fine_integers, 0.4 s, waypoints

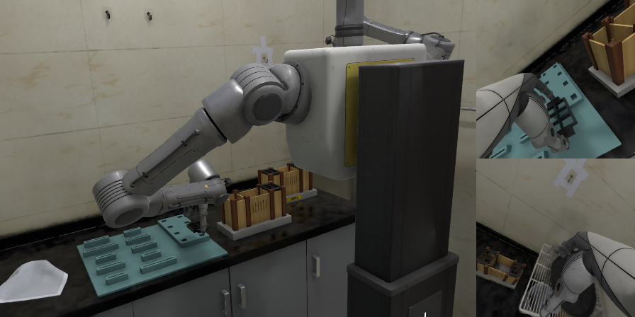R 633 -480 533, 0 0 -100, 99 -14 0, 104, tips 9 -10 133, 25 112 135, 7 113 135, -11 113 131. L 528 207 108, 0 0 -100, -100 0 0, 54, tips 11 -3 134, 17 -98 136, 7 -48 68, -11 -46 60. Base. Camera -608 692 647, 84 -48 -25, -51 -86 -5
63348,-47952,53278,23702,20580,39,10370,876,-997,13307,2489,11225,13492,652,11269,13534,-1138,11308,13134,52846,20675,10757,-22153,22256,-55,5427,1077,-274,13373,1654,-9801,13563,686,-4841,6771,-1084,-4624,6002,0,0,0

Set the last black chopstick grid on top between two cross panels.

63372,-48018,53239,23707,20588,45,10370,877,-993,13309,2491,11221,13493,654,11266,13535,-1140,11305,13136,56657,10082,18135,-22145,22276,-3,3890,977,-1486,13397,1631,-8551,13542,685,-4793,6813,-1082,-4612,6029,5,2,3
